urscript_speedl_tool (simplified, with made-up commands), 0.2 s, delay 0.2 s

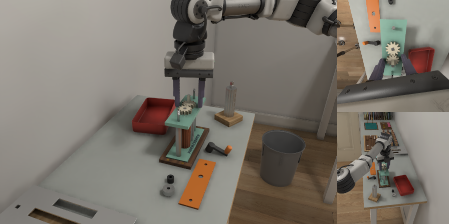R 44 326 629, 0 100 0, -99 0 13, 46. Base. Camera 451, -1 49 87, 100 2 0

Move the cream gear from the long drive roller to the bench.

speedl(in_tool([0.000, 0.000, 0.000, 0.00, 0.00, 0.00]), a=5)
rq_move(254)
set_base([0.000, 0.000, 0.00])
